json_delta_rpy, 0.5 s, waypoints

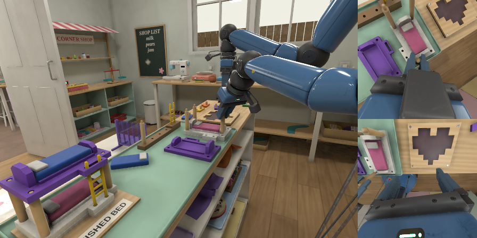R 539 -271 171, 1 1 -100, 24 -97 0, 94. L 478 -74 108, 48 -35 -81, -59 -81 0, 15. Camera 220 589 329, 53 -78 -32, -83 -55 -5

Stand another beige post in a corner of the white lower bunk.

{"right": {"position": {"x": 0.1, "y": 0.1, "z": -0.1}}, "left": {"position": {"x": 0.4, "y": 0.2, "z": -4.3}, "rotation": {"roll": -0.2, "pitch": 0.0, "yaw": 0.0}, "grip": 0.07}}
